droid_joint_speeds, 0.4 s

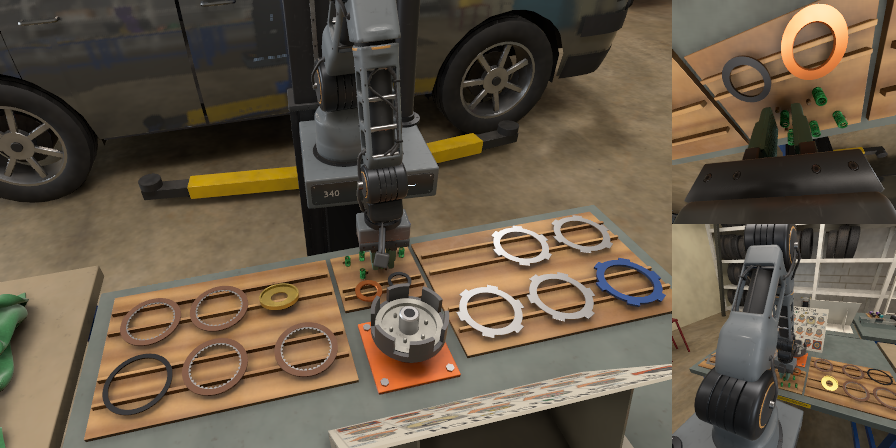R joints -6 29 136 0 15 7, 363 32 30, 0 0 -100, -3 -100 0, 21. Torso joints 541. Base. Camera 1009 -102 673, -77 5 -64, 11 99 -5

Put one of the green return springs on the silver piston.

[0.00, 0.01, 0.00, 0.00, -0.01, 0.00, 0.90, 0.000, 0.000, 0.000, 0.000]
